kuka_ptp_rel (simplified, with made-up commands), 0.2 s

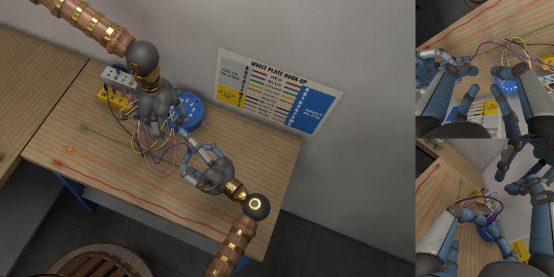R joints 81 18 -83 99 96 -80 12, 595 -82 190, 12 98 -17, 99 -13 0, 7, tips 0 -8 162, 115 0 177, -1 18 162, -116 0 177. L joints 30 103 -111 112 98 -57 21, 599 17 268, -1 -16 -99, -55 82 -12, 43, tips 0 31 179, 32 0 179, 0 -32 179, -32 0 179. Torso joints 511. Base. Camera 214 -379 1243, 39 23 -89, 59 -81 5

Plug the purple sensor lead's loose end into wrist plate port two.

R: PTP_REL {A1 0.03, A2 -0.01, A3 -0.02, A4 0.05, A5 -0.02, A6 -0.01, A7 0.03}
R: GRIP(0.0)
L: PTP_REL {A1 -5.24, A2 -0.96, A3 0.13, A4 -2.81, A5 0.14, A6 -0.18, A7 5.42}
L: GRIP(43.6)
